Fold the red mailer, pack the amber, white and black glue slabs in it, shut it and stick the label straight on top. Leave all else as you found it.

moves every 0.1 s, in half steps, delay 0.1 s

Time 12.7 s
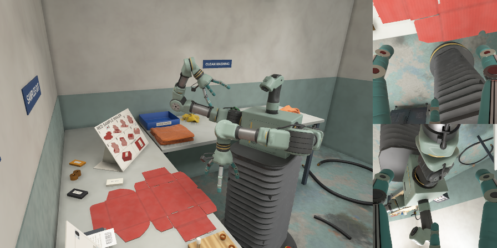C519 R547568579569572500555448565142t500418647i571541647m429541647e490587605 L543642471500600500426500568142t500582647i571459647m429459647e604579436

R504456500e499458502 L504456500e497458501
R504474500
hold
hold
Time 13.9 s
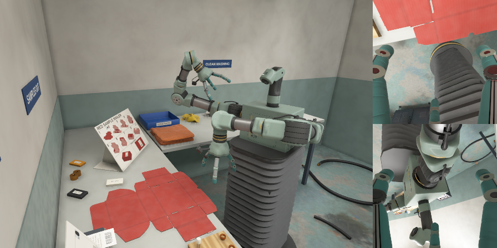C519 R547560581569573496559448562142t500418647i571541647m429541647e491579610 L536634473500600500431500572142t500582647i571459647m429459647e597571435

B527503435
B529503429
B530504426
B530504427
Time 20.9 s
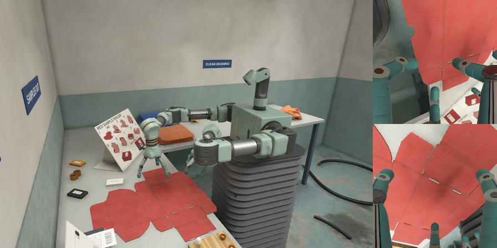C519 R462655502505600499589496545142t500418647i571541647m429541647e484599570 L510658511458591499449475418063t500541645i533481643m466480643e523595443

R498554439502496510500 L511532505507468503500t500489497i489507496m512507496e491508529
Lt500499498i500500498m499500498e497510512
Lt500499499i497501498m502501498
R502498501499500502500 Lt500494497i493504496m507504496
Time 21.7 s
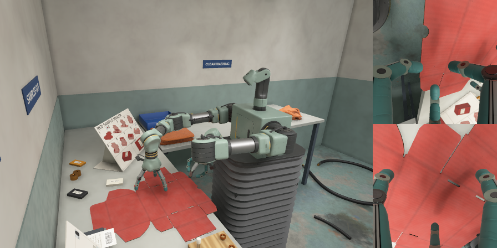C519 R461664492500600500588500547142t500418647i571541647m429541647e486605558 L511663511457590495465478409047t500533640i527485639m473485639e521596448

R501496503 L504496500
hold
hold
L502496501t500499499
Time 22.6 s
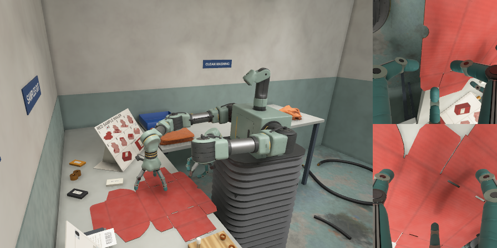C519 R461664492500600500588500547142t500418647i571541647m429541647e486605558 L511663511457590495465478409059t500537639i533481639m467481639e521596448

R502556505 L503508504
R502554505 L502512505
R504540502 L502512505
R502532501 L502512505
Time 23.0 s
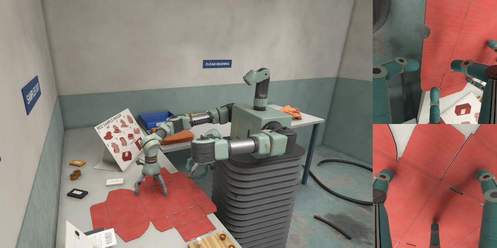C519 R460671493500600500588500547142t500418647i571541647m429541647e487610558 L511664512457590495465478409060t500538640i533481639m467481639e521597449

R504534502 L500510504
hold
hold
Ri499499501
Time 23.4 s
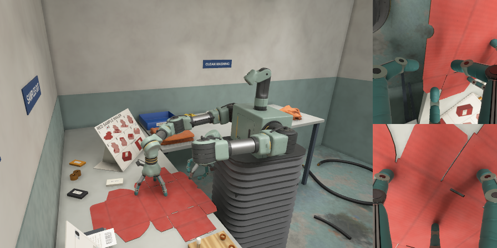C519 R460672493499600499588501547142t500418647i572542646m429542646e487610558 L512666513457590495465477409060t500538640i533481639m467481639e521598450

Rm500498501
Ri498498501
hold
Rm500497501
hold
Ri498497502m501496501 L499498497
Ri497497502
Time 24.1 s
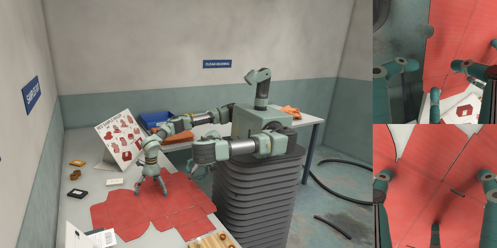C519 R460672493499600499588501547142t500418647i572542646m429542646e487610558 L511666513457590495465477409060t500538640i533481639m467481639e521599449

hold
Ri497497502m501496501 L498498499
hold
Rm501495501
Ri496496502 L498502499
L498520499
Rm502495502 L497540496
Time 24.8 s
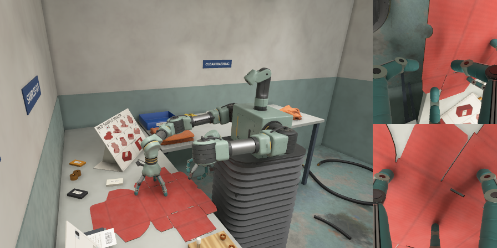C519 R460672493499600499588501547142t500418646i572542646m428542646e487610558 L511666512457590495465477409060t500538640i533481639m467481639e521599449

R504532502 L490546493
L483538490
R504530502t500500501i496496503 L474522485
Ri495496503m502494503 L472508484m500501500
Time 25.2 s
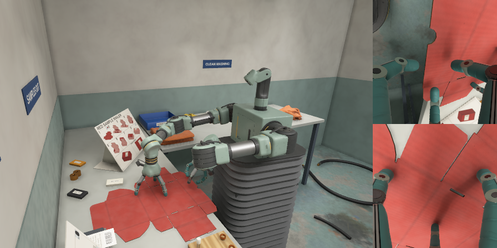C519 R460672493499600499588501547142t500418646i572542646m428542646e487610558 L510672512457590494465477409060t500538640i533481639m467481639e521604448

L474492485501500498500
R504528502 L479480488503500495500t500497497i498501497m502501497
Rm502494502 L481466489503502488500t500497499i496503499m503502499
Rt500501500i495496502 L481458489502504481500t500493498i490506497m509505498
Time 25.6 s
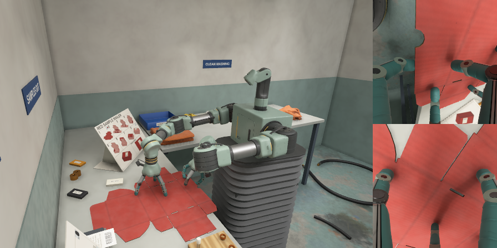C519 R460672493500600499588501547142t500418647i572541647m429541647e487610558 L506673510458590495464478409060t500537639i534480639m468482639e522604445

L478454485503506475500t500487496i481512493m516509494
Rm503495501 L476458484505508471500t500486494i478514490m518510492
Rt500501500 L468462474506506469500t500485493i474517486m519511489
L464466465507506470500t500493497i483511491m509505496
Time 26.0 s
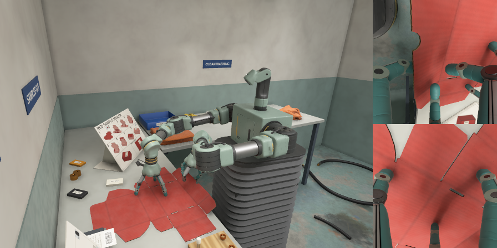C519 R460672493500600499588500547142t500417647i572541646m428541647e487610558 L503667508469595497460484410035t500525635i525484637m481489634e524600440

Rt500502500 L463470447508504473500t500513505i507497498m487493502
R504528502i494496503 L469476434511504477500t500513502i515493500
L478484421512502479500i517494500
Ri494495503 L487494412513502477500i511498498
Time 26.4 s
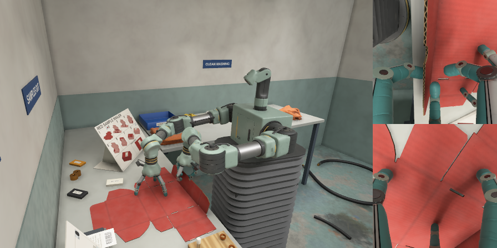C519 R460672493500600500588500547142t500417646i572541646m428541646e487610558 L498662501485599502455495411036t500528635i522484633m480489632e528598433

Rt500503501m504494502 L492502410513502477500i505502498
Rt500503502 L497508410513502477500t500500499i501505498m499499500
L494514411514502476500i497507499
Rt500504502i493495503 L490522413513502473500i495508499
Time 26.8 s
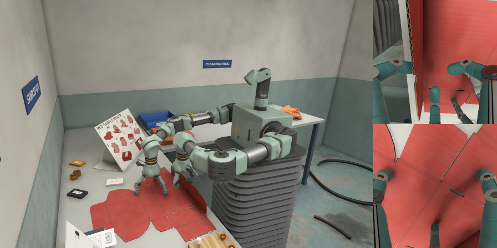C519 R460672493500600500588500547142t500417646i572541646m428541646e487610558 L497662487497599510455507411052t500531633i534478632m474485633e535599421

Rm505494503 L481534420510502478500i494509499
L475542432i493510499
Rt500504502 L479534455503500495500i493510498
Li494509498
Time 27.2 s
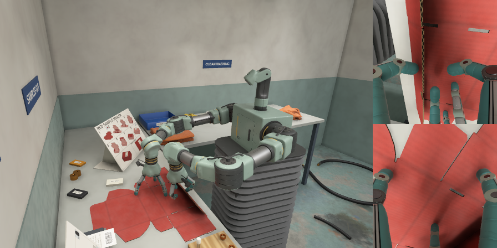C519 R460672493500600500588500547142t500417646i572541646m428541646e487610558 L495666474510598516456519412048t500531632i530482632m473485633e539602416

Ri493495503 L493512486i495511499
Rt500505502m506496504 Li494512499
Li494513499
Rm507496504 Li494514499
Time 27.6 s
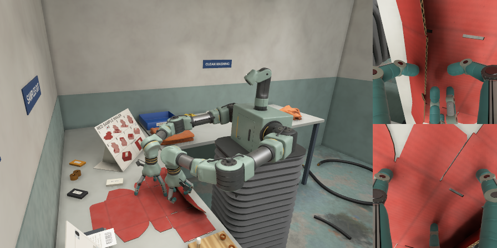C519 R460672493500600500588500547142t500417646i571541646m428540646e487610557 L494667472511598517457520412048t500531632i528480632m473485633e540603416

Rt500506502 Li494514498
Rm507497502 Li494515498
Li494516498
Li494516497
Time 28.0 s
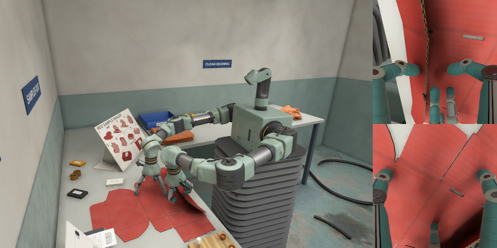C519 R460672493500600499588500547142t500417646i571541646m428540647e487610557 L494667472511598517457520412047t500531632i527480633m473485633e540603416

Li494517497
Rt500506502m508497503 Li494517497
R505522503i493495504 L511496501497502507500i494517497
R505512503e503516504 L539470516493500514500i494517497
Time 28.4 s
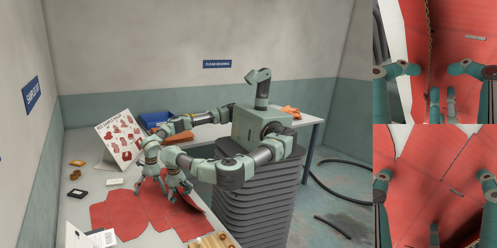C519 R460672493500600499589500546142t500417646i571541646m428540646e487610557 L494667472511598517457520412046t500531632i527483633m473485633e539603416

R505500503m509498503 L570460534487500523500
R505488503t500506502i493495503m509498503 L598468549484500530500i497510497
R505480503499496502500t500505502i495497502m506498503 L606466546484500530500i500506498
R503474499496494505500t500507502i491495502m509495503 L591444523488498525500i502502500m502498500
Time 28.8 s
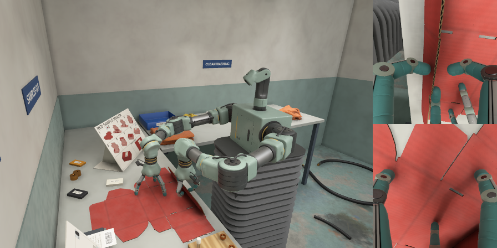C519 R460671493500600500589500547141t500421648i568539649m433539648e487610558 L505663477499600510455508411040t500531632i522498630m473486633e542599412

R494472490494492508500t500513503i483490503m517490504 L560428482496488518500i503496501m501499500
R482476478490490511500t500523503i470483503m530482503 L527440435504476511500i504490502
R473482463489490515500t500496497i507504496m493504496 L499464400508466506500i504489502
R465486452489488515500t500494497i508505497m491505497 L476480378511464505500i502490502m500501500e595498430
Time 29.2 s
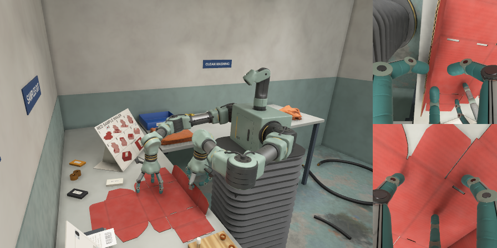C519 R458667490496600496586506550097t500438651i547527652m453527652e486608559 L513653473487599507462502407042t500531632i525493631m474484633e548594407

R463488447488488516500t500501498i500500498m499500498 L461488373510464502500
R465488448488488516500t500500499i506503498m494503498 L448490373509466504500i500496501
R470490452488488516500t500511500i491495500m509494500 L434492382509464504500
R472490456488488516500t500496498i507504497m494504497 L417494394511462505500i500499500
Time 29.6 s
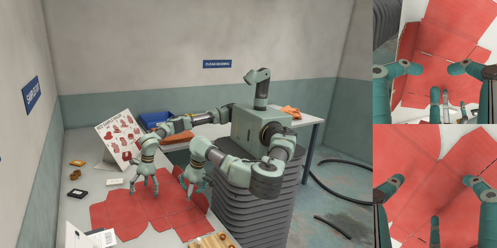C519 R452666481487599489582517555113t500433648i555532650m444532650e488608553 L506651452484598510482507402045t500531632i526485633m474485633e563594396

R474490457489488515500t500500498i504502497 L404502408511460505500
R475490455489488515500i507504498 L393510418513460506500
R478492454488488516500t500509500i493496500m507496500 L389520427511460505500
R479492452488488516500t500503500i499499499m500499499 L386528432511460505500
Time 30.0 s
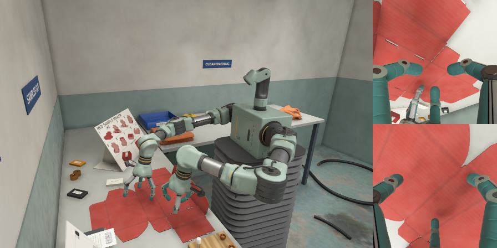C519 R447664473480596482576527560119t500434646i559534647m441534647e489608548 L490652436479597513504514401045t500531632i526485633m474485633e565596395

R480492453488488516500t500504500i498499499m502498499 L386536437511458505500
R481492451488488516500i498499499m501499499 L385542443510458507500
R483492452488488516500t500501500 L387552453510458507500
R484494450488486516500t500501500i496498500m504498500 L388560466510458507500
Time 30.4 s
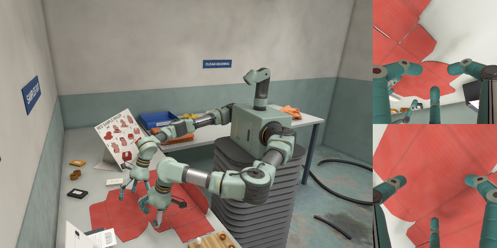C519 R443663464473593474568538562109t500439647i555531647m445531647e491609543 L470658425473595514527521406045t500531632i526485633m474485633e557601400

R488494461490490513500t500503500i496498500m504498500 L407556480509466504500
R494494475t500505500i491495500m509495500 L443536495
Rt500515500i480489499m519489499 L475514501503490504500
R503496499499498502500t500499500i498499500m502499500
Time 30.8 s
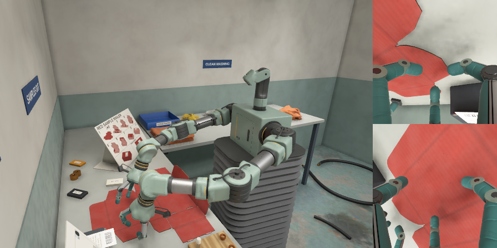C519 R440663458469589468563545564097t500442647i548528647m451528647e494610539 L456667421469594514543526413045t500531632i526485633m474485633e546608410

R505496503t500497500i505503500m495503500
hold
hold
Rm498501500
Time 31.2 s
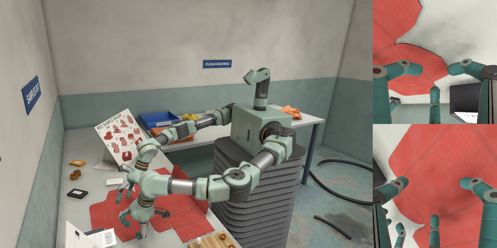C519 R441663457468589467562545564098t500442647i549528647m451528647e494610539 L456667421468594514543527414045t500531632i526485633m474485633e545608410

hold
L505496504
R504496506 L506496507
L506496507
hold
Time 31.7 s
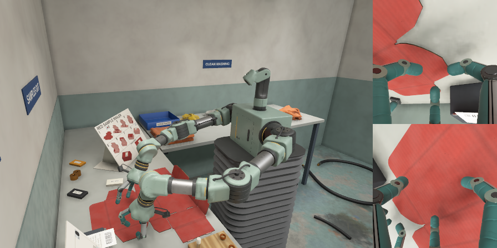C519 R441663457468589467562545564100t500442647i550529647m450529647e494611539 L456667421468594514543527414045t500531632i526485633m474485633e546608410

R502498505
hold
hold
R498520504500504500500 L496514500498504499500
R496540503500506500500 L487532498498506499500
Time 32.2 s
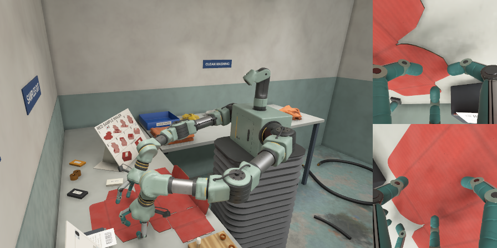C519 R440663458468589467562545564100t500442647i550529647m450529647e494611539 L456667421468594514543527414045t500531632i526485633m474485633e546608410

R497550501 L489536499
R500544500 L493528501
R503534499 L498516504
R504536495m500502501 L497514505
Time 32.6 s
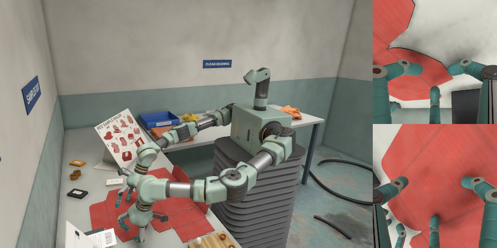C519 R440668458468589468563545563099t500442647i550528646m450528646e495613537 L454672421469594514541526413045t500531632i526485633m474485633e543611413

L494512508
Ri499504501m499505501 L490508513
Rm498505502 L490502517
R499532497i497504502m497506502 L489500519
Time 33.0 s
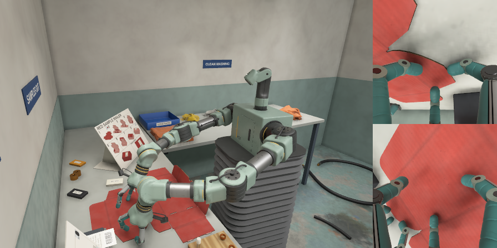C519 R441668457469590469563544563099t500442647i553526645m452526645e496613535 L454674422469594514541526413045t500531632i526485633m474485633e542612415

Ri496505502m496506502
Rm496507502
R499534497496502503500i494505502m495507502 Lt500497500
Ri494505502m494507502 L497500507502502501500t500496500
